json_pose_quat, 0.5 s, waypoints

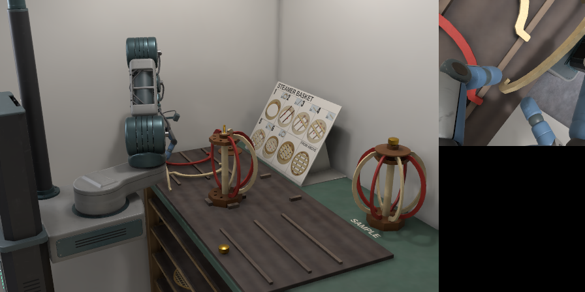R 376 339 67, -5 -27 -96, -98 20 0, 41, tips 0 -30 157, 124 0 138, 0 30 158, -124 0 138. Base. Camera -287 -1317 753, 45 82 -35, 87 -49 -2
{"arm": {"position": [0.376, 0.339, 0.067], "rotation": [0.108, 0.627, -0.766, 0.089], "gripper": 0.041, "thumb": [0.000, -0.030, 0.157], "index": [0.124, 0.000, 0.138], "middle": [0.000, 0.030, 0.158], "ring": [-0.124, 0.000, 0.138]}, "base": [0.000, 0.000, 0.000]}

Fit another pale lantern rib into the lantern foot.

{"arm": {"position": [0.374, 0.337, 0.061], "rotation": [0.109, 0.621, -0.771, 0.088], "gripper": 0.034, "thumb": [0.000, -0.026, 0.158], "index": [0.124, 0.000, 0.139], "middle": [0.000, 0.024, 0.158], "ring": [-0.124, 0.000, 0.139]}}
